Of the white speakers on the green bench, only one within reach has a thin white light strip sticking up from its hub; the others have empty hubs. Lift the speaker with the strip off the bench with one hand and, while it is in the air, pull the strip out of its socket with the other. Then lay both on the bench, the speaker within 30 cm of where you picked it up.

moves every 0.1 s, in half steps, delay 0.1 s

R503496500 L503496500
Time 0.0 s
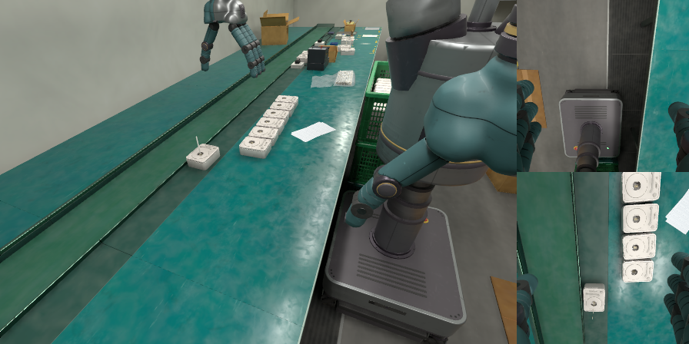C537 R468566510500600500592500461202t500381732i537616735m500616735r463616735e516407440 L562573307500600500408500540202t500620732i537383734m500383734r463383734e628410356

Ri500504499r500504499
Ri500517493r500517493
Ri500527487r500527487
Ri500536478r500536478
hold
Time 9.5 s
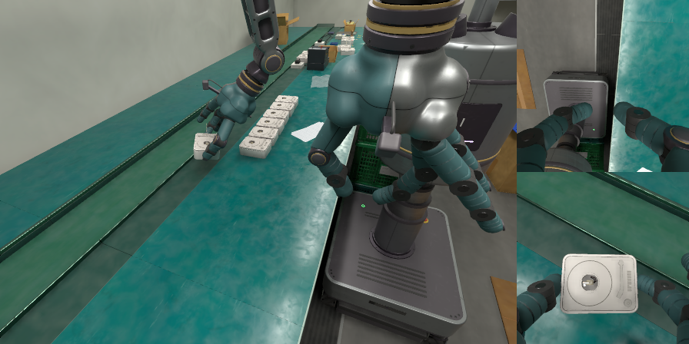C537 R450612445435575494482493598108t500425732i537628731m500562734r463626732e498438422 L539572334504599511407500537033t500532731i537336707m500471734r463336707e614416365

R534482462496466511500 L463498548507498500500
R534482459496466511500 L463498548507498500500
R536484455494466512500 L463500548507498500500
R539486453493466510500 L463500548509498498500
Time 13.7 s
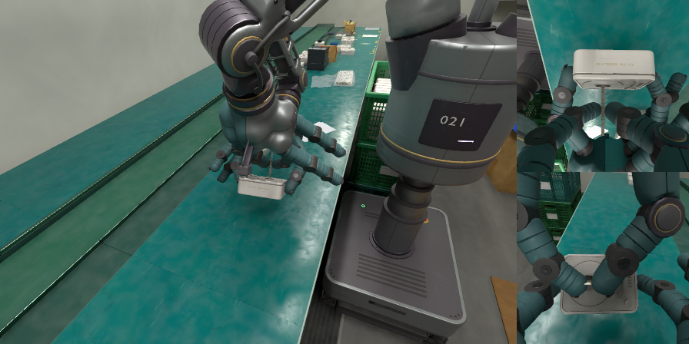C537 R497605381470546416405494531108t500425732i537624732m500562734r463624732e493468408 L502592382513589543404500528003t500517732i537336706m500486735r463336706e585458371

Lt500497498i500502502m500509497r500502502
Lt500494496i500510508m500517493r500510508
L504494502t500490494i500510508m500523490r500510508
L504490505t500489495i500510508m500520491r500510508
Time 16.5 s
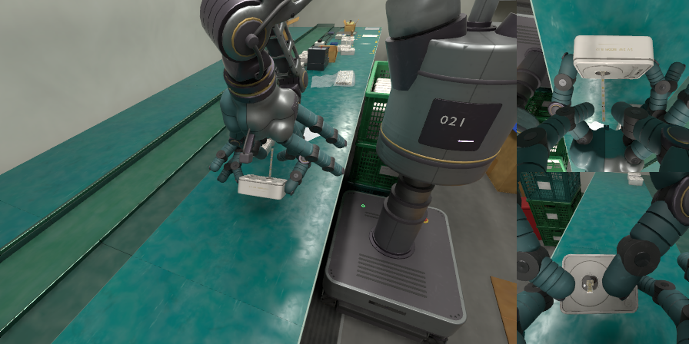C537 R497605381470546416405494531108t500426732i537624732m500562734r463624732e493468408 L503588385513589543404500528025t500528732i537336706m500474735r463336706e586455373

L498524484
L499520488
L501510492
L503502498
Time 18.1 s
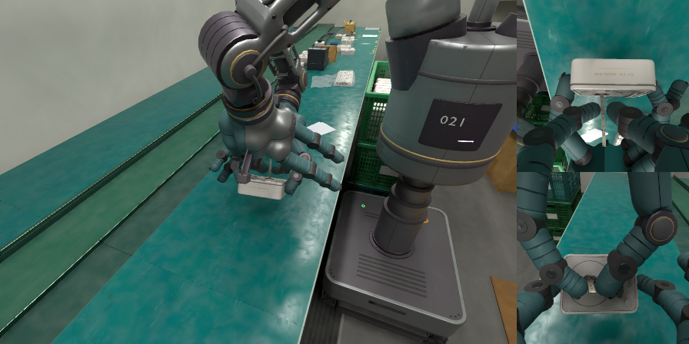C537 R497605381470546416405494531108t500426732i537624732m500562734r463624732e493468408 L502595381513589543404500528006t500519732i537336706m500485735r463336706e584462371

Lt500494500m500501500
Lt500497498i500501501m500506497r500501501
Lt500493496i500507506m500513493r500507506
Lt500489494i500510508m500521490r500510508
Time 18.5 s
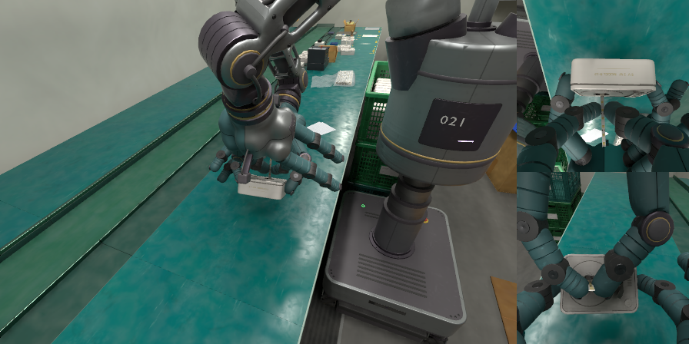C537 R497605381470546416405494531108t500426732i537624732m500562734r463624732e493468408 L502595381513589544404500528001t500516732i537337707m500487735r463337707e585462371

Lt500488495i500510508m500520491r500510508
Li500510508r500510508
Li500510507r500510507
Lt500491496i500511507m500517493r500511507
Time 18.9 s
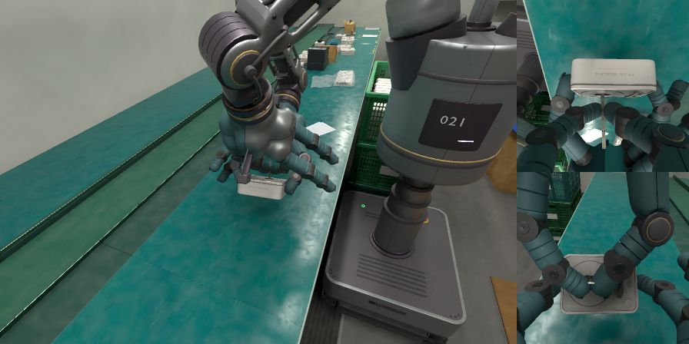C537 R497605381470546416405494531108t500426732i537624732m500562734r463624732e493468408 L502595381513589544404500528000t500515731i537349717m500488734r463349717e584462371

L504494502t500495498i500511507m500511496r500511507e499512496
L506492501t500497499i500511506m500509497r500511506e499510496
L507490502i500511506r500511506e500506497
L506488505i500511506r500511506
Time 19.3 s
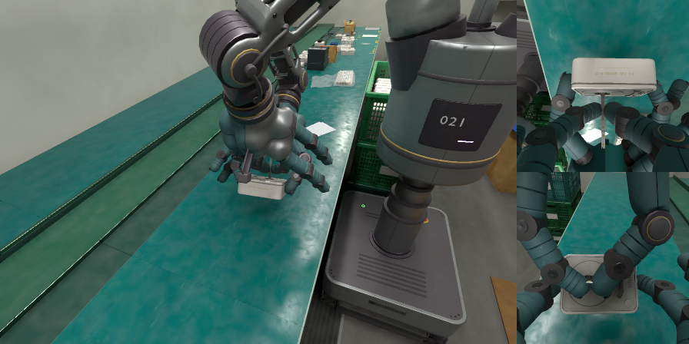C537 R497605381470546416405494531108t500426732i537624732m500562734r463624732e493468408 L502595381513589543404500527000t500516731i537363726m500488735r463363726e585462370

L506486508i500509505r500509505
L506484511t500495498i500508504r500508504
L506480511
L506478511
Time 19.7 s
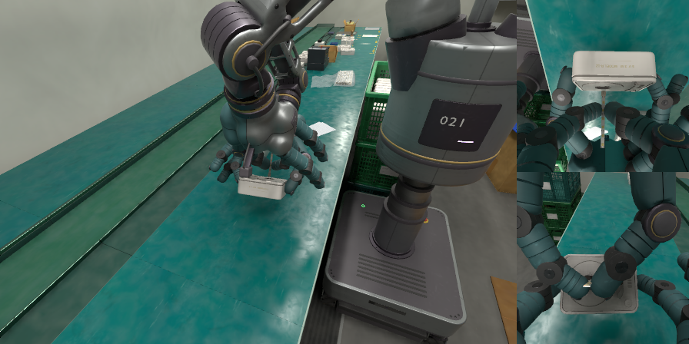C537 R497605381470546416405494531108t500426732i537624732m500562734r463624732e493468408 L502593383512589543404500527000t500516732i537374731m500488734r463374731e586459370

L506480511
L507486510
L505490506
hold
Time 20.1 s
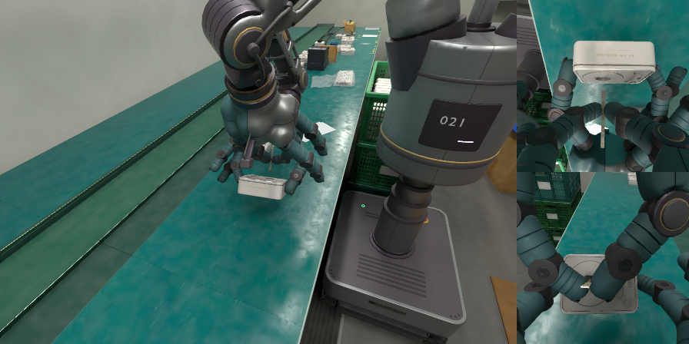C537 R497605381470546416405494531108t500426732i537624732m500562734r463624732e493468408 L503590385512589543404500527000t500516732i537376732m500488735r463376732e586455371

hold
hold
R496498511502500499500 L500478487
R485500524504500499500 L497458470
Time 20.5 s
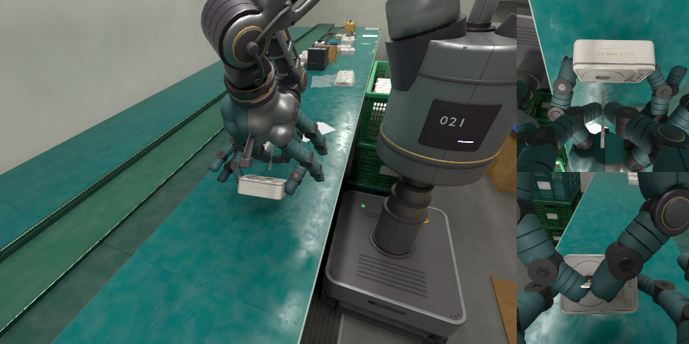C537 R497605381470546416405494531108t500425732i537624732m500562734r463624732e493468408 L503589385513589543404500528000t500516732i537376732m500488735r463376732e586455372

R473502543509500498500 L495452441494502502500m500510496
R462506556510502497500e496482515 L496462422487506502500t500494497m500511495
R457508563514504495500e501482512 L497486420476508505500t500493497m500513494
R457510563516506495500 L500508430469508506500t500492496m500515493
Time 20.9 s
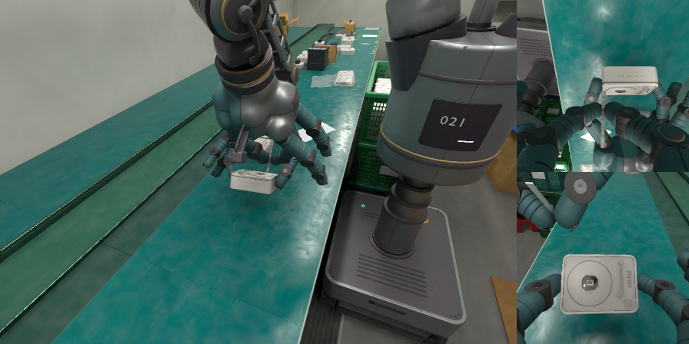C537 R490607390471552420405495531108t500425732i537624732m500562734r463624732e492465411 L501581370512592537405500530000t500516731i537376732m500488734r463376732e588453370

R459512561518508497500 L505526444465510507500t500490496m500516493
R457512563519510496500e507476502 L505532451463510508500t500489496m500518492
R460516560521510494500e510476493 L505542456462510509500t500489495m500519491
R461518557522510493500e512474489 L504552459462510509500
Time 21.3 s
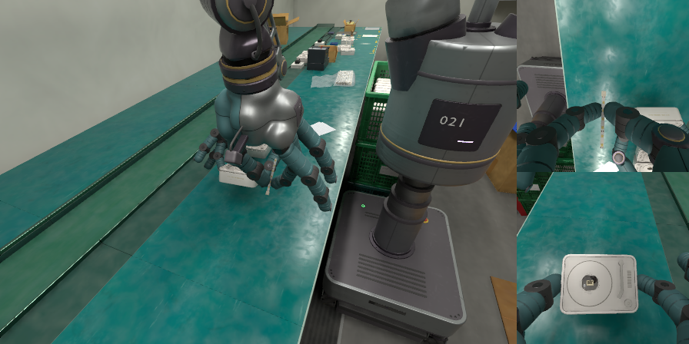C537 R480612404469563428407495535108t500426732i537624732m500562734r463624732e493460414 L502588357509599514407504536000t500515731i537376732m500489734r463376732e587448376

R463520553524512492500e516476481 L505568464463510508500
R466524548526512491500 L507582470465510507500m500515493
R472528539526512491500 L508592477472508506500
R477530532526512491500 L504596482481504504500
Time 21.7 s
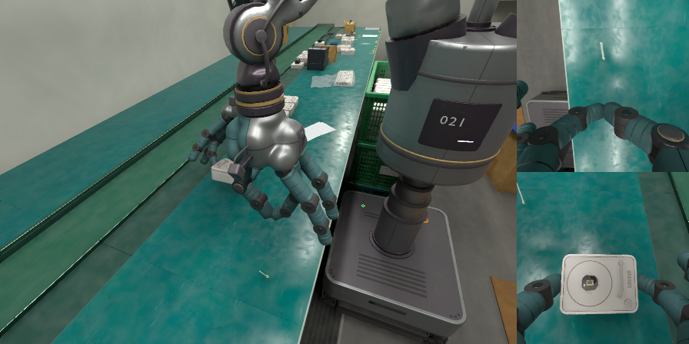C537 R472618415470575442409495541108t500425732i537624732m500562734r463624732e495455412 L502604349505599490409509541000t500513730i537376732m500493732r463376732e583449387

R484532525526512491500 L505600486488502504500
R486534515524512492500 L504598492
R493538510516510495500e511522462 L505586496t500490496m500515493
R499540508e498544474 L504570499t500495498i500510504m500508496r500510504
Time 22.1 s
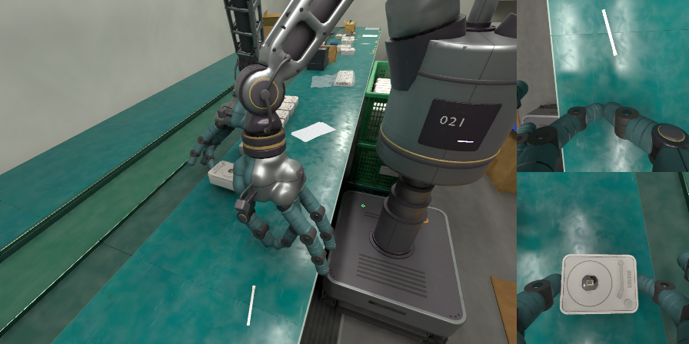C537 R467627421471586457412494548108t500426732i537624732m500562734r463624732e498453406 L502625346505599484410511542000t500514730i537376732m500492733r463376732e577463391

R502532506 L502546503t500501500i500511504m500499500r500511504
R504518502 L502526503t500502500i500496499m500498500r500496499
R503504500 L504508502i500483493m500499500r500483493
Lt500502501i500453472m500498502r500453472
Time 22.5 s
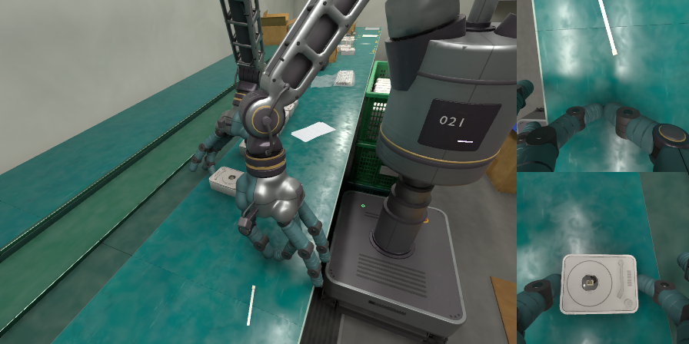C537 R467633421471586459413493548108t500425732i537624732m500562734r463624732e497460403 L502635346504598483410511542000t500516731i537379734m500489733r463379734e575472391

Lt500500501m500500502
Lt500499501m500501501
Rt500522499m500468495 Lt500504501m500494500
R504498502t500507500m500489499 Lt500511501m500488500
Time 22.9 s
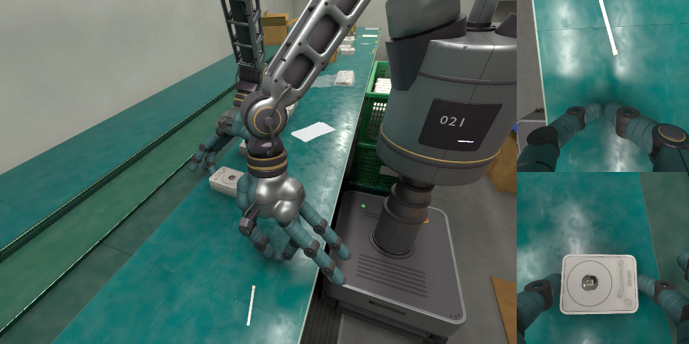C537 R467633421470586459413493548108t500425732i537624732m500562734r463624732e498460403 L502635346503598483410510542000t500516731i537337708m500489735r463337708e575472391

Rt500499500m500501500 Lt500519501m500484500
R503498500 Lt500519501
Rt500499500m500501500 Lt500516501m500494500
Rt500498500m500502500 Lt500512501
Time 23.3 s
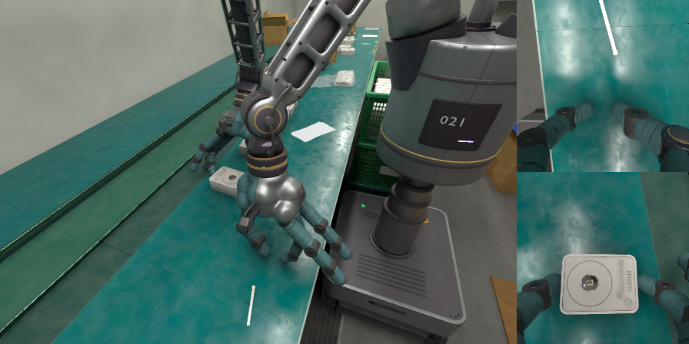C537 R467633421470586459413493548113t500423732i537624732m500564734r463624732e498461403 L502634346503598483410510542028t500530731i537336707m500473735r463336707e575472391

Rt500492501i500507497m500507500r500507497
Rt500478501i500522488m500520500r500521489
Rt500479500i500526485m500522500r500522488 Lt500505502
Rt500486499i500524484r500521486 Lt500503502
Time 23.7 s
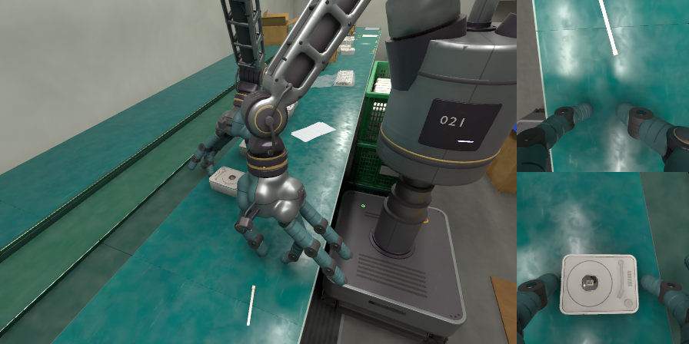C537 R467634421471586459413493548140t500410733i537638725m500578735r463638726e498461403 L502634346503598483410510542034t500535731i537336707m500472735r463336707e575472391

Rt500495499i500518487m500506500r500519486 Lt500502503
Rt500500499i500513490r500516488 Lt500501503
Rt500503499i500508494r500510492 Lt500501502
Rt500504500i500504497r500504496
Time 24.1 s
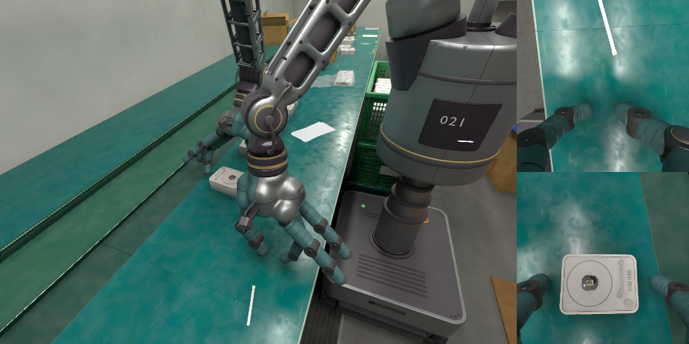C537 R467634421471586459413493548158t500402732i537661709m500588734r463661709e498461403 L502634346503599483410510542033t500533732i537336707m500472735r463336707e575471391

R503494500t500504500r500502498 L506500501t500501501
R503478500t500504500 L506484501t500501501
R504458502t500504500i500501499 L506462501t500500501
R508426504t500504500e521432504 L507428502t500498500e510454497
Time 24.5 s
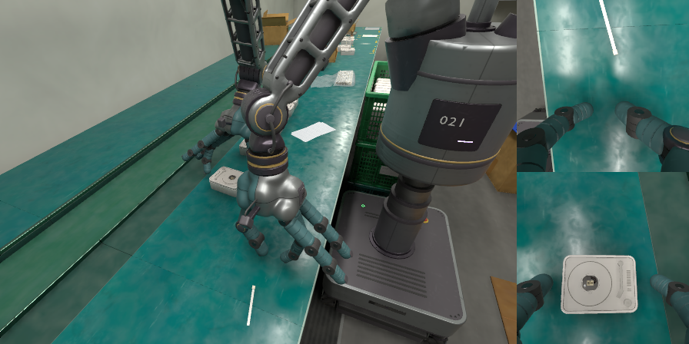C537 R467631421470586459413493548153t500406732i537662708m500588734r463664706e498459403 L502632346503599483410510542033t500534733i537336707m500472735r463336707e576470391

R515404504e532410509 L515402506t500497499
R525394503e538396517 L522390509
R532398506e541398524 L531396511t500498499
R536410508e539412525 L537410512
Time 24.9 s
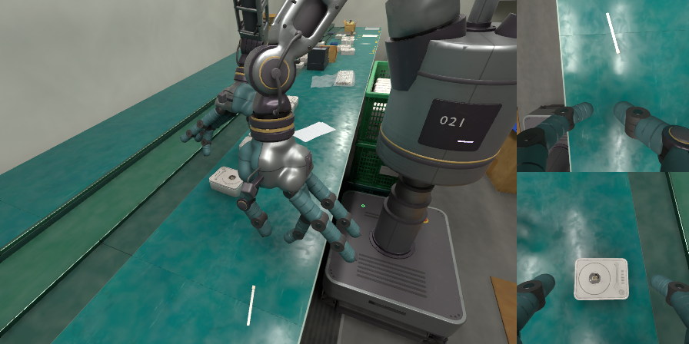C537 R470611423470587460413492549150t500409732i537662708m500588734r463664706e505440406 L505613347502598483410509542031t500532733i537336707m500472735r463336707e580453392

R539428508e535428526 L538426514
R536446508e525448523 L534444512
R530462507e516466518 L528462511
R516480505499500498500 L518480507
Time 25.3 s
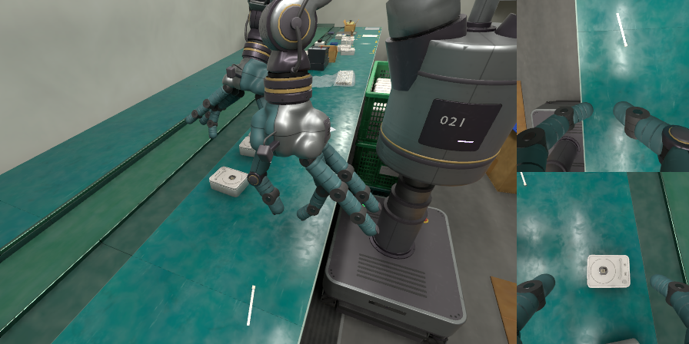C537 R478597425470586460413492549150t500409732i537662708m500588734r463664706e513423411 L513598350502598483410509542030t500531732i537336707m500472735r463336707e586437395

hold
R503498500
hold
hold
